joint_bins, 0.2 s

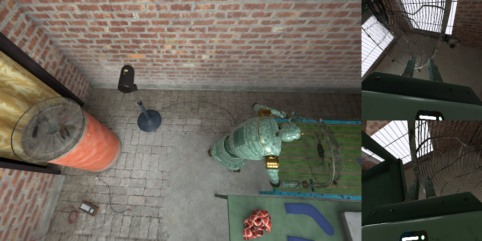R joints 52 28 -25 60 23 69 -14, 750 -377 679, 74 -3 67, -11 98 18, 16. L joints 30 44 -12 110 2 38 -5, 628 248 794, 62 -56 55, 33 82 46, 30. Torso joints 21. Base. Camera -528 -523 2359, -7 40 -91, 100 8 -4

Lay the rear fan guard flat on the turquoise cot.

128 128 128 128 128 128 128 0 133 131 124 106 132 145 140 69 128 128 128 128
